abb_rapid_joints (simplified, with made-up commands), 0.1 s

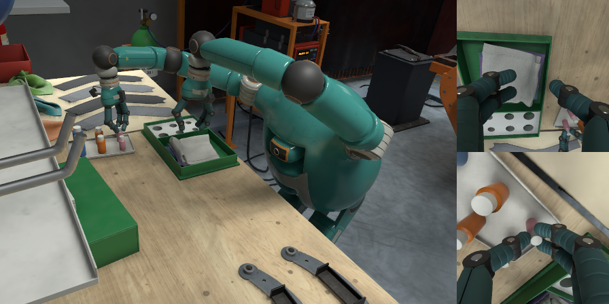R joints 102 84 -58 80 -77 104 -9, 539 -391 55, -7 10 -99, -84 -54 0, 4, tips 0 -11 144, 12 9 146, -12 11 146. L joints 153 29 -88 81 -57 85 76, 427 -126 154, 8 -7 -99, 99 -12 9, 39, tips 0 29 145, 12 -28 146, -12 -28 146. Torso joints 374. Base. Camera 978 697 654, -56 -66 -51, -79 61 7
T_ROB_R: MoveAbsJ [102.3,84.2,-57.8,80.4,-77.3,103.8,-9.2], v10, fine, tool0;
T_ROB_R: g_MoveTo 3.8;
T_ROB_R: Set_thumb [0.0,-10.6,144.0];
T_ROB_R: Set_index [11.5,9.5,145.6];
T_ROB_R: Set_middle [-11.5,11.2,145.8];
T_ROB_L: MoveAbsJ [153.2,28.8,-87.6,80.8,-57.2,84.7,75.5], v10, fine, tool0;
T_ROB_L: g_MoveTo 39.4;
T_ROB_L: Set_thumb [0.0,28.9,145.5];
T_ROB_L: Set_index [11.5,-27.8,146.4];
T_ROB_L: Set_middle [-11.5,-27.6,146.4];
Set_torso [373.6];
Set_base [0.0,0.0,0.0];

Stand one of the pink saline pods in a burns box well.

T_ROB_R: MoveAbsJ [102.8,84.1,-57.7,80.1,-77.3,104.5,-9.2], v20, fine, tool0;
T_ROB_R: g_MoveTo 0.0;
T_ROB_R: Set_thumb [0.0,-6.0,141.7];
T_ROB_R: Set_index [11.5,6.5,144.0];
T_ROB_R: Set_middle [-11.5,6.5,144.3];
T_ROB_L: g_MoveTo 39.3;
T_ROB_L: Set_thumb [0.0,28.2,145.4];
T_ROB_L: Set_index [11.5,-27.3,146.3];
T_ROB_L: Set_middle [-11.5,-27.7,146.3];
